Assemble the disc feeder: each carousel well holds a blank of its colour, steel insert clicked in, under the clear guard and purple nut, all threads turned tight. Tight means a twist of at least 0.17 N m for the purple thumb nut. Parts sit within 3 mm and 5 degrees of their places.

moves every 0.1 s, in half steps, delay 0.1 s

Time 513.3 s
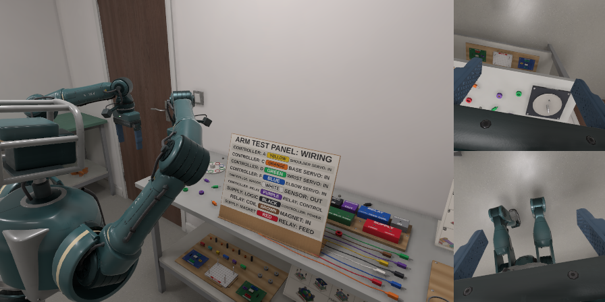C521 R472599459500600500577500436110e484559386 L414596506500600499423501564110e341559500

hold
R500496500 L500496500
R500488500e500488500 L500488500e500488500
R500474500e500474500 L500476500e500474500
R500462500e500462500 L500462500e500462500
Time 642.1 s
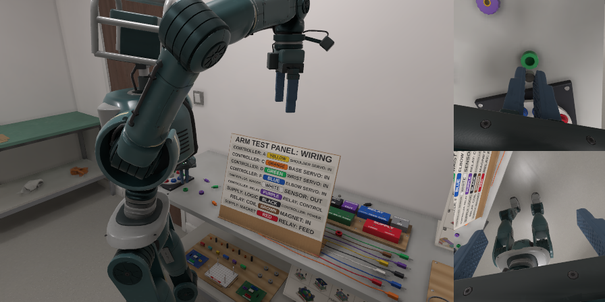C521 R540540425500600500504500400110e494500367 L453666560499600503407500464012e423547584

L500504498498504500500
hold
hold
L502514502
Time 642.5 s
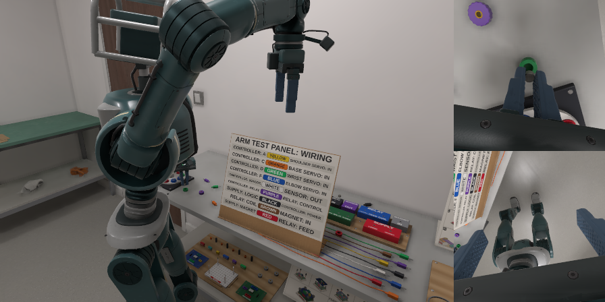C521 R540540425500600500504500400110e494500367 L453667559500600500404500470012e424548584

L502526504
L502526504
L502516500
L500512500
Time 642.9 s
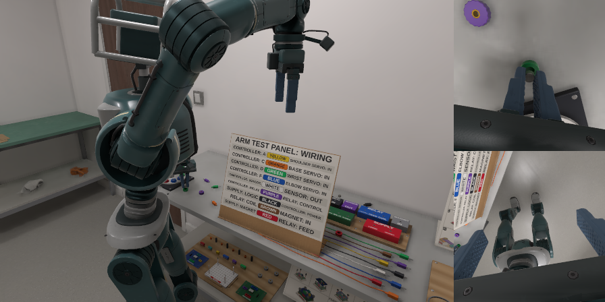C521 R540540425500600500504500400110e494500367 L453671560500600500405500470012e427551586

L500510500
L500508500
L500508500
hold
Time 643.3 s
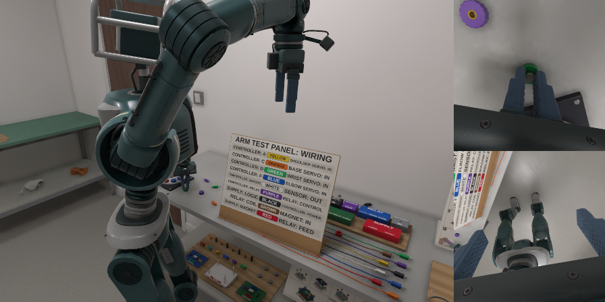C521 R540540425500600500504500400110e494500367 L453673559500600500405500470012e429553587

hold
hold
hold
L500500500500500500520
L500498500500500500524
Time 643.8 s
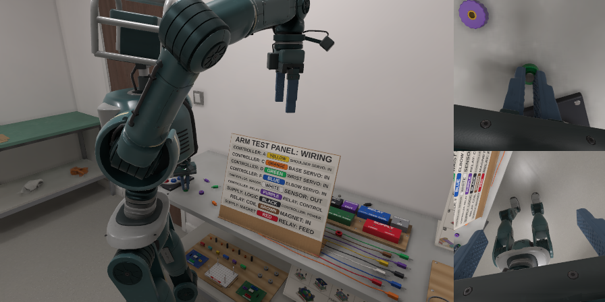C521 R540540424500600501504501400110e494500367 L453674559500600500405500470012e429553587

hold
hold
L500498500
L500500500
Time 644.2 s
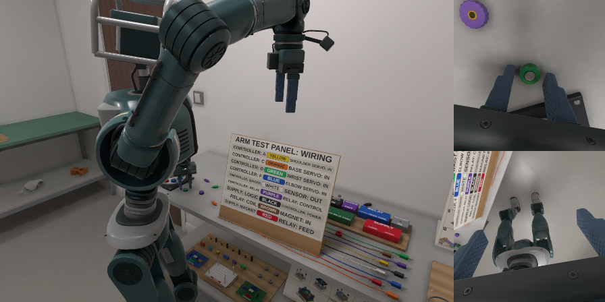C521 R540540425500600500504500400110e494500367 L453673559500600500405500470036e429553587

L500504502
L500510502
L500508500
L500506498500500500465
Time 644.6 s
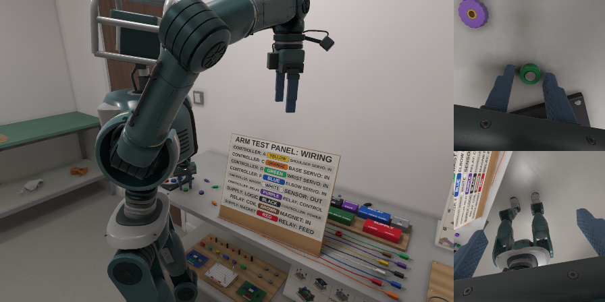C521 R540540425500600500504500400110e494500367 L453674560500600500405500470036e429554587

L500502500
hold
hold
L500496500
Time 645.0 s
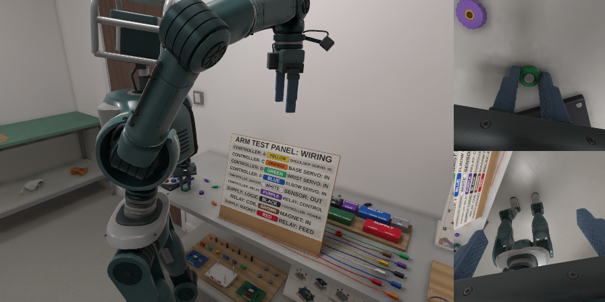C521 R540540425500600500504500400110e494500367 L453675560500600500405500470024e430554587

L500478500
L500454504
L503422516
L507396530
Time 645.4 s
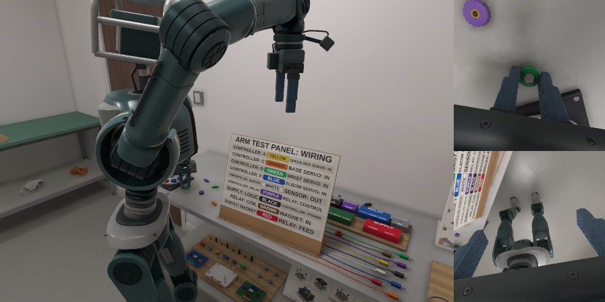C521 R540540425500600500504500400110e494500367 L453670560500600500405500470024e427550585

L493390540502490502500e462384445
L469408539504476502500e466394437
L433452522506456502500e450438440
L408496503508440504500
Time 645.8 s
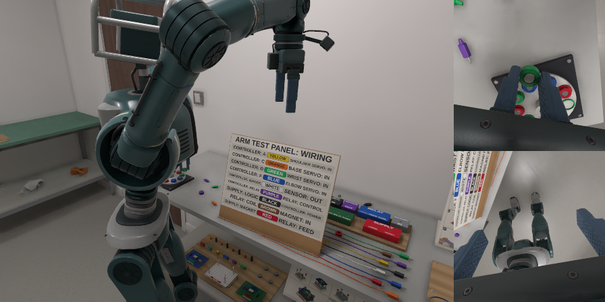C521 R540540425500600500504500400110e494500367 L451649567499600502407500463024e419527575

L408522493510426506500e427524461
L424528499510418510500e453530482
L444526512508412514500e492524508
L459522523507410516500e525516529
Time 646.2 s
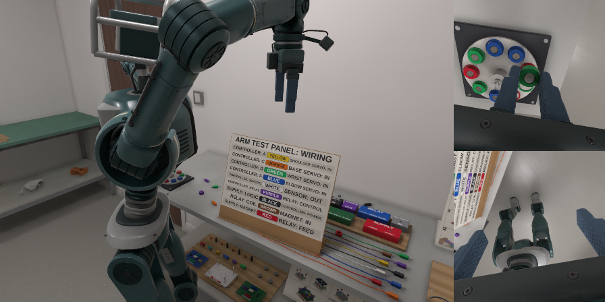C521 R540540424500600501504501400110e494500367 L433651567493600507437501422024e406528567

L471522533504408514500e529514531
L473526539500414506500e513516518
L467540541501436484500e490520502
L457552537503464468500e480522495
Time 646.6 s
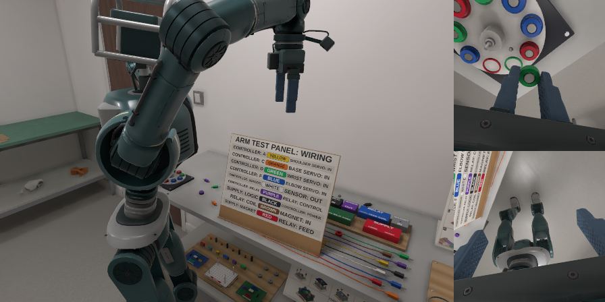C521 R540540425500600500504500400110e494500367 L426656574481598500498500400024e410532572

L465548523503488470500e484526499
L482538511503500482500
L496520504
L500506502500502498500
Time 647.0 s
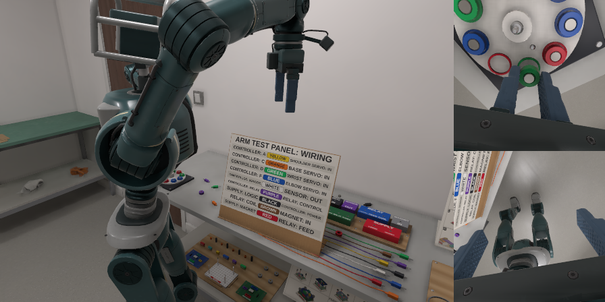C521 R540540425500600501504501400110e494500367 L419666579499600500513500401024e406537572

L498500500
hold
L500502500
L500506500
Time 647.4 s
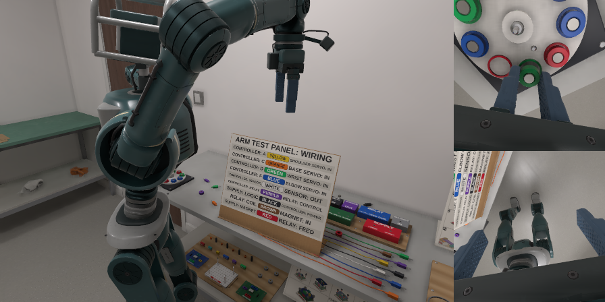C521 R540540425500600501504501400110e494500367 L419666579500600500513500401024e407538572

L500512498
L500512500
L500510500
L498508500
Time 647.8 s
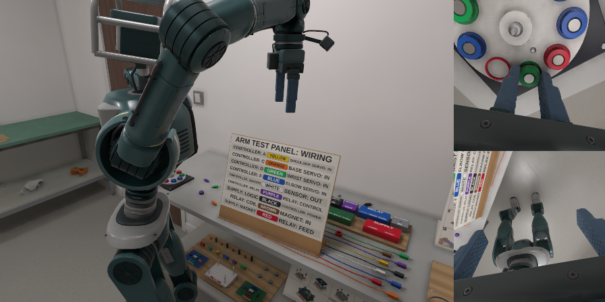C521 R540540425500600500504500400110e494500367 L419668579500600500512500401024e406540572

L500508500
hold
hold
L500504500500500500510
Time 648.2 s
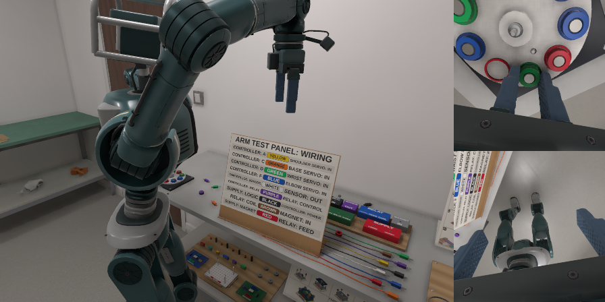C521 R540540424500600501504501400110e494500367 L419669579500600500513500401024e406541572

L500502500500500500509
L500500500
hold
L500490500
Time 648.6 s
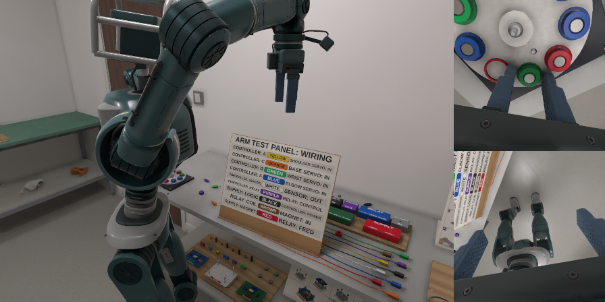C521 R540540425500600500504500400110e494500367 L419669579500600500513500401033e405541572

L500486500
L500488500
L500492500
L500496500
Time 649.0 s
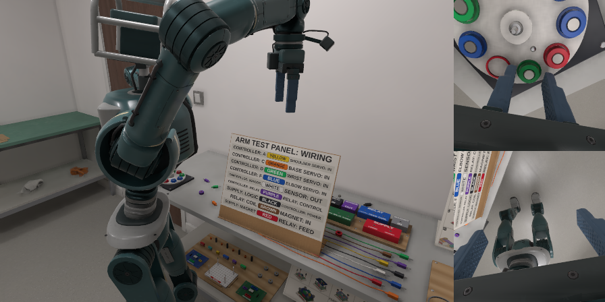C521 R540540425500600500504500400110e494500367 L419667579500600500513500401033e406539572

hold
hold
L500500500500500500467
hold
hold
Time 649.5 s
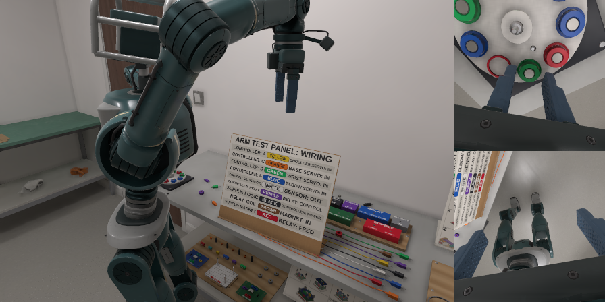C521 R540540425500600500504500400110e494500367 L419667579500600500513500401031e406538572

hold
hold
hold
hold
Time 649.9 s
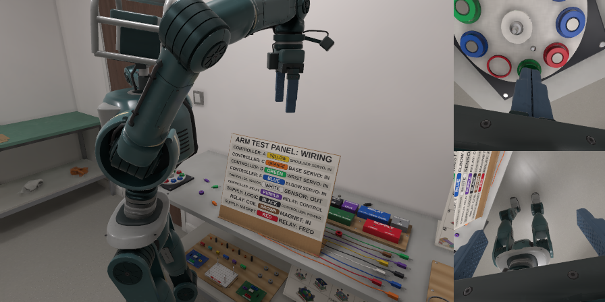C521 R540540425500600500504500400110e494500367 L419667579500600500513500401000e406538572

L500506500
L500514500
L500522502
L500524502
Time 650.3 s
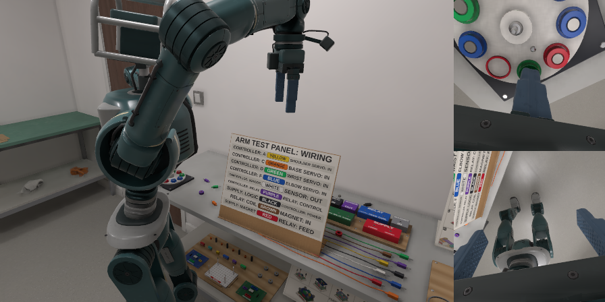C521 R540540424500600501504501400110e494500367 L419668579500600500513500401000e406540572

L500516502
L500506502
L500502502
hold
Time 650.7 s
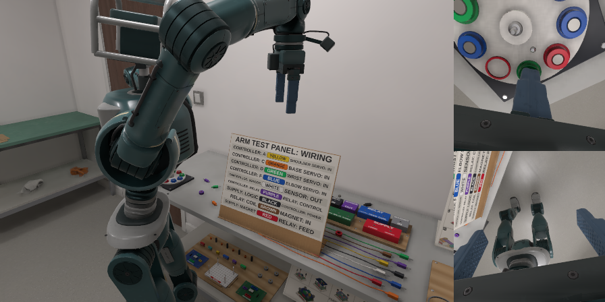C521 R540540424500600501504501400110e494500367 L419668579500600500513500401000e406540572

hold
hold
L500496500
L502490500
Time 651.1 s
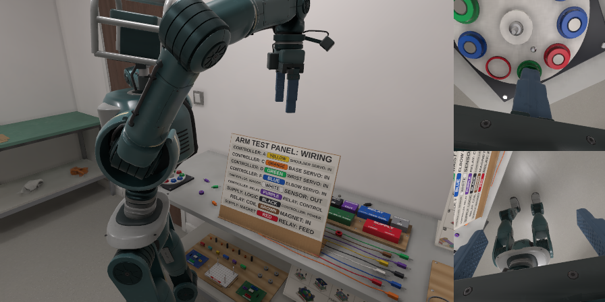C521 R540540424500600501504501400110e494500367 L419668579500600500513500401000e406540572

L510482492
L527472483500500500527
L555460478
L583452483e510474496
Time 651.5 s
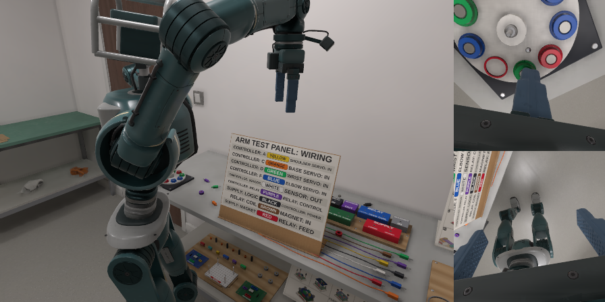C521 R540540425500600500504500400110e494500367 L422664577500600500513500401000e405537570

L608454502500500496500e535478517
L619464524500500494500e541490527
L624470546500500490500e537504529
L618476560502500488500e529516527
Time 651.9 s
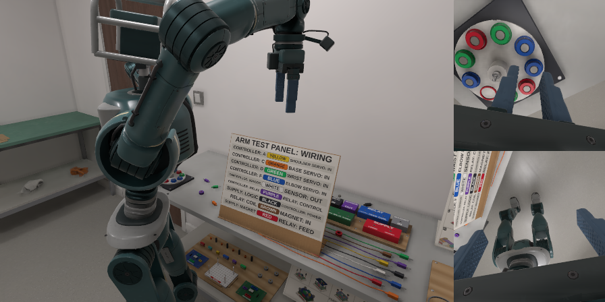C521 R540540424500600500504500400110e494500367 L443655578502600500513500401027e409533572

L618478566503500484500
L620478570503500484500
L616478570502500486500
L616480570502500486500
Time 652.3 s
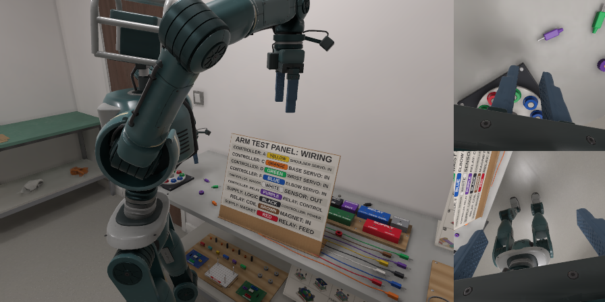C521 R540540425500600500504500400110e494500367 L468650591512599502513500401027e416537578

L614480570503500484500e537546529
L612480568503500484500e539546527
L596482559502500486500e541538523
L580484549502500486500e535530517
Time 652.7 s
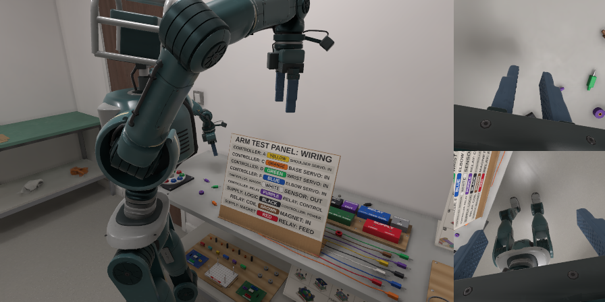C521 R540540425500600500504500400110e494500367 L492646606522597503513500401027e424546584

L557488536502500488500
L535492521502500490500
L516496511
hold
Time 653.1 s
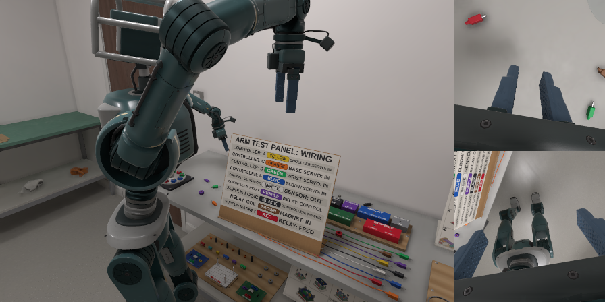C521 R540540425500600500504500400110e494501367 L505643614530595504512500401027e430551587

hold
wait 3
L498502500
hold
L498500500
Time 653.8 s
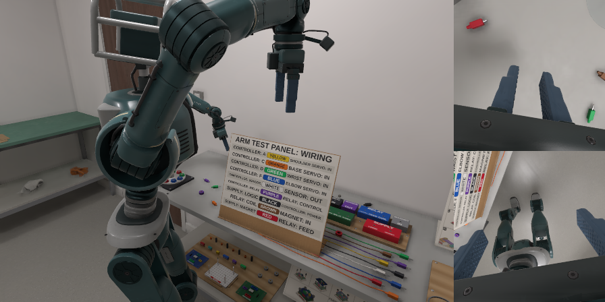C521 R540540425500600500504500400110e494501367 L506643614531595504512500401027e430551587

hold
hold
hold
B507495493
B518487482
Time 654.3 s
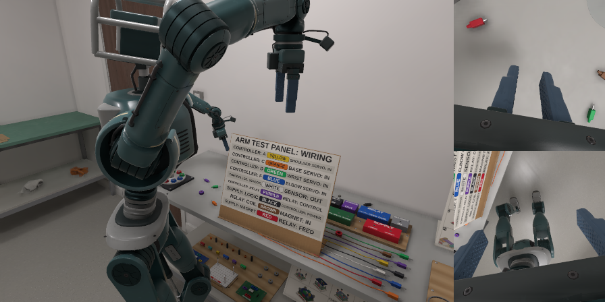C521 R540540424500600500504500400110e494501367 L506643614531595504512500401027e430551587

B530478471
B538472463
B541469459
B539471461
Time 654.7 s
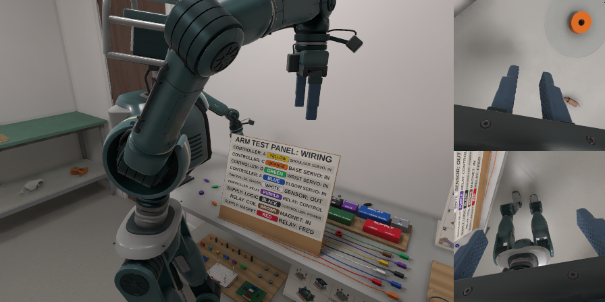C521 R551540406500600500495500400110e498500356 L533643598531595501503500400027e451551579

B531477469
B521485479
B509493491
B510495491
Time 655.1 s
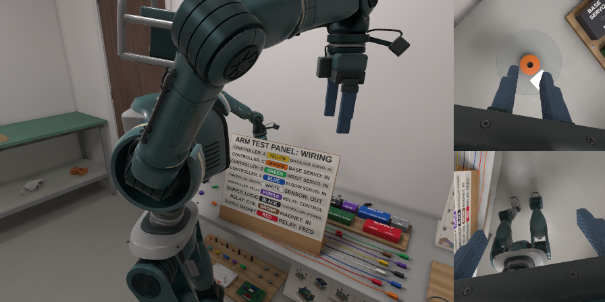C521 R559540388500600501487501401110e503501341 L557643581531595499495501400027e477551568

B521490482
B536483469
B545477461
B548476459
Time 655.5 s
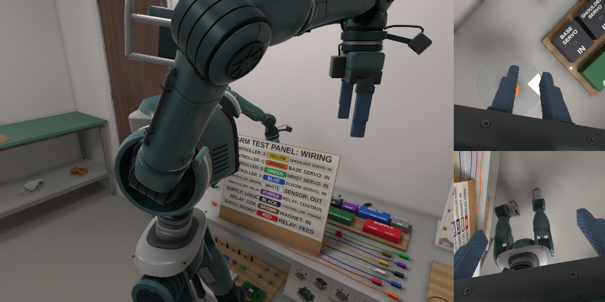C521 R564539377500600500480500402110e505500334 L575643569531595497489500401027e491551562

B544478462
B534484471
B519491483
hold
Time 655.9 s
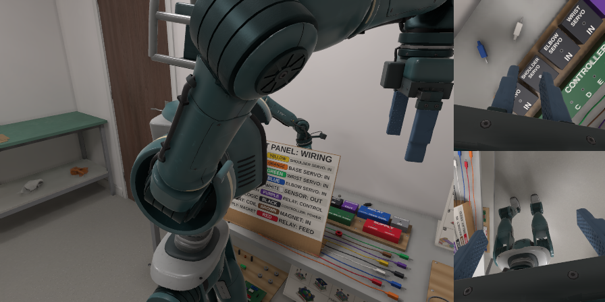C521 R574540356500600501471501404110e510501318 L604643546530595494479501402027e522551547

hold
hold
hold
hold
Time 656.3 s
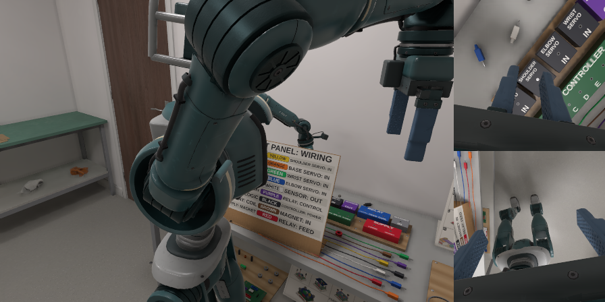C521 R573539356500600500470500404110e511501317 L604643547531595494479500402027e524551545

hold
hold
L513512500499504498500
L530526501499508496500
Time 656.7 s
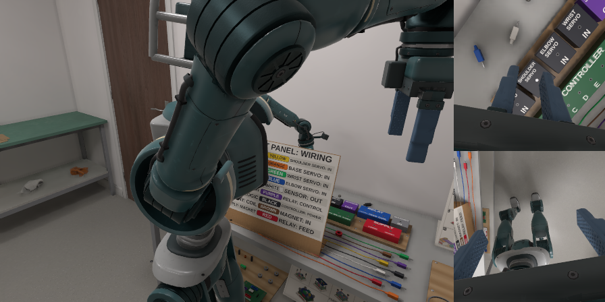C521 R573540356500600500470500404110e511501317 L604644546531595494478500402027e524551545

L553544502498514494500
L572554502498516492500
L585560498498516494500
L591562496500516500500
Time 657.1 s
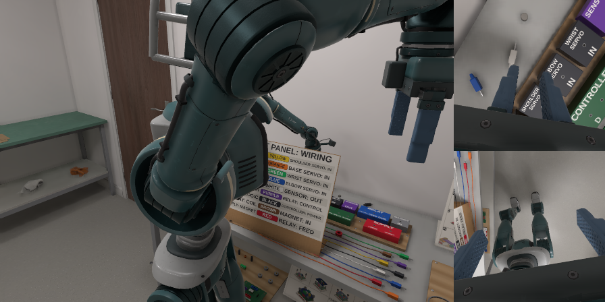C521 R573540356500600500470500404110e511501317 L616653547534593489469500405027e535558544

L587556496503512503500
L574548495504506507500
L547538498
L526528496503500503500
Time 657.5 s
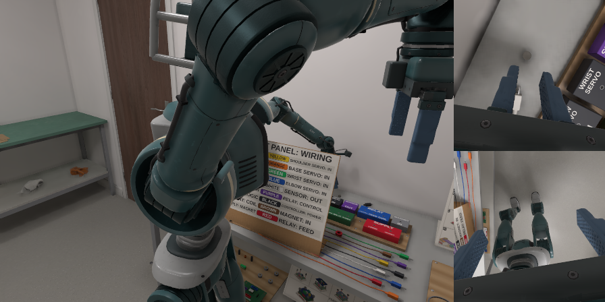C521 R574540356500600500470500404110e511501317 L633665546530595487462500408027e555569537

L508516499
hold
L501500502
hold
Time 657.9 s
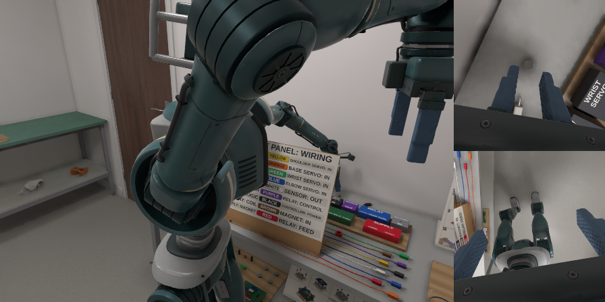C521 R573540356500600500470500404110e511501317 L635667546529595489462500408027e560573533

hold
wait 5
L514516498
L525534494
L520538491
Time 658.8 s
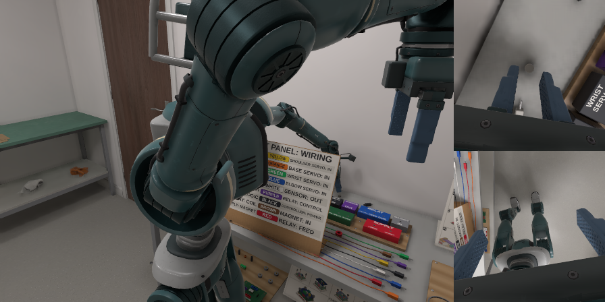C521 R573540356500600500470500404110e511501317 L637669545529595488462500408027e561574532

L508528498
L500516500500500500500
L498510501500500500473
hold
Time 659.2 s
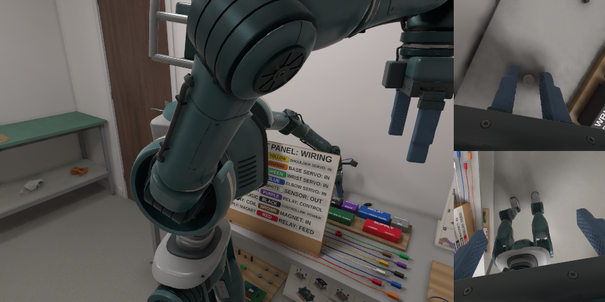C521 R573540356500600500470500404110e511501317 L638675545529595488462500408027e566580528

hold
hold
hold
hold
L500496500
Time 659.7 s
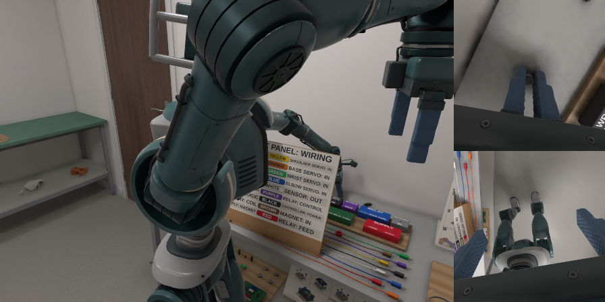C521 R573540356500600500470500404110e511501317 L638675545529595488462500408011e566580528

L500478500
L494456500500502500500
L472428496500508500500
L445410492501514502500
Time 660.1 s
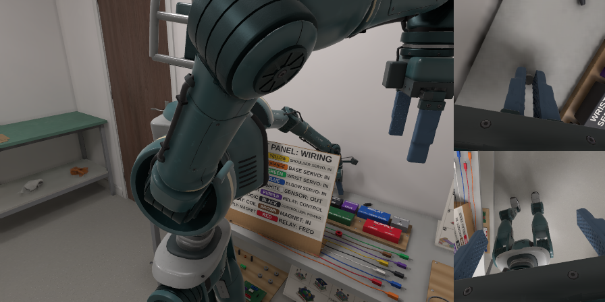C521 R574540356500600500470500404110e511501317 L638671545529595488461500408011e564576530

L424404491501518502500
L412406488499522503500
L410408487499526503500
L412406488499526503500e393466527
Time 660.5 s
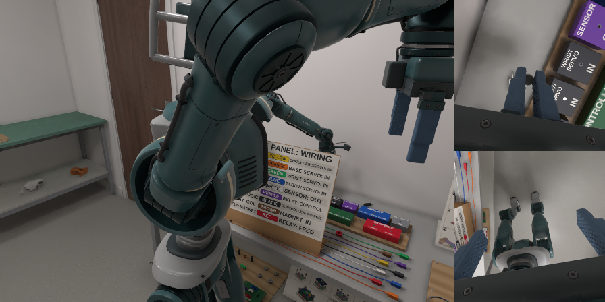C521 R573540356500600500470500404110e511501317 L624652543527595486451501413011e545562542

L415406489498526501500e394474517
L413406490498526501500e394478509
L413404490500526500500
L415404489498524501500
